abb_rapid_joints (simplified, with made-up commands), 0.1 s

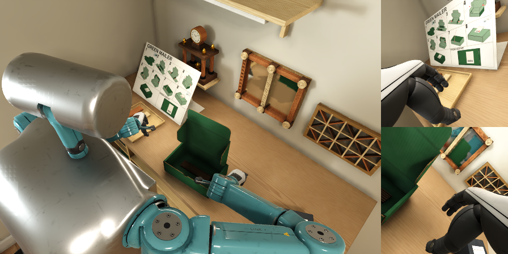R joints 84 56 -115 136 18 -73 99, 391 -206 158, 9 0 -100, 100 0 9, 68, tips 15 5 124, 21 88 125, 4 88 126. L joints 3 29 -25 121 -19 -88 85, 429 296 107, 30 -1 -95, -61 -77 -19, 50, tips 15 -14 124, 21 -79 125, 4 -79 125. Torso joints 443. Base. Camera -79 -398 1000, 53 44 -73, 64 -77 0
T_ROB_R: MoveAbsJ [83.9,56.4,-115.1,135.6,18.2,-73.3,98.9], v10, fine, tool0;
T_ROB_R: g_MoveTo 67.8;
T_ROB_R: Set_thumb [14.9,5.3,124.3];
T_ROB_R: Set_index [21.3,88.4,125.0];
T_ROB_R: Set_middle [4.2,87.7,125.6];
T_ROB_L: MoveAbsJ [3.4,29.5,-25.0,121.0,-18.9,-88.4,84.9], v10, fine, tool0;
T_ROB_L: g_MoveTo 50.1;
T_ROB_L: Set_thumb [15.1,-13.9,124.4];
T_ROB_L: Set_index [20.7,-78.9,125.4];
T_ROB_L: Set_middle [4.5,-79.2,125.4];
Set_torso [442.9];
Set_base [0.0,0.0,0.0];

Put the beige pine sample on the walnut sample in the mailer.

T_ROB_R: MoveAbsJ [84.0,56.5,-115.0,135.7,18.3,-73.4,98.8], v10, fine, tool0;
T_ROB_R: g_MoveTo 68.3;
T_ROB_R: Set_thumb [15.0,5.6,124.3];
T_ROB_R: Set_index [21.3,88.7,125.2];
T_ROB_R: Set_middle [4.3,87.2,125.5];
T_ROB_L: MoveAbsJ [7.1,27.9,-20.6,114.4,-18.1,-91.2,87.1], v300, fine, tool0;
T_ROB_L: g_MoveTo 49.8;
T_ROB_L: Set_thumb [15.6,-13.6,124.4];
T_ROB_L: Set_middle [4.5,-79.1,125.4];
